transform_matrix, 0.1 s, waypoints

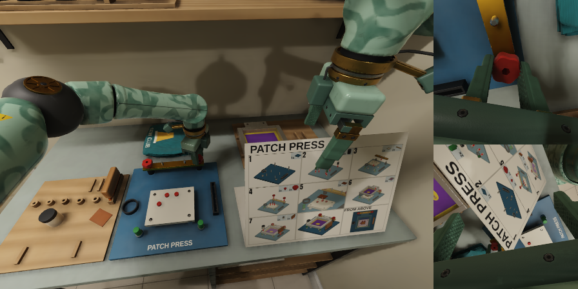R 396 -186 325, 0 0 -100, -99 17 0, 110. L 557 77 75, 0 0 -100, 95 -32 0, 30. Base. Camera 150 1 550, 71 1 -71, 2 -100 0
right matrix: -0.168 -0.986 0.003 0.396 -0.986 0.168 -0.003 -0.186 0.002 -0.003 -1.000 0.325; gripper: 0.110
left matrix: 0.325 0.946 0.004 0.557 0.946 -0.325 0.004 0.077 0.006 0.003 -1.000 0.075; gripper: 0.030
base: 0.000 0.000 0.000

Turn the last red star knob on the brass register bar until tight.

right matrix: -0.182 -0.983 0.003 0.396 -0.983 0.182 -0.002 -0.185 0.001 -0.003 -1.000 0.324
left matrix: 0.940 0.342 0.008 0.557 0.342 -0.940 0.009 0.077 0.011 -0.006 -1.000 0.076; gripper: 0.020
